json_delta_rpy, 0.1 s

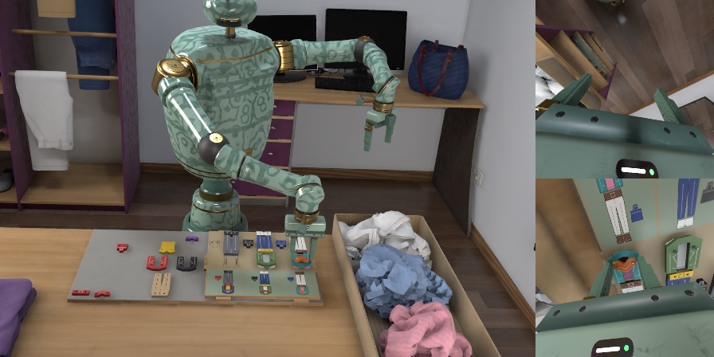R 584 -178 60, 0 -1 -100, -68 -73 1, 45. L 457 327 239, 0 0 -100, 0 100 0, 110. Base. Camera 1563 -1374 1042, -62 65 -43, 71 71 6

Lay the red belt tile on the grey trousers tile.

{"right": {"position": {"x": -8.2, "y": -16.4, "z": 4.0}, "rotation": {"roll": 0.0, "pitch": -0.1, "yaw": -5.1}}}
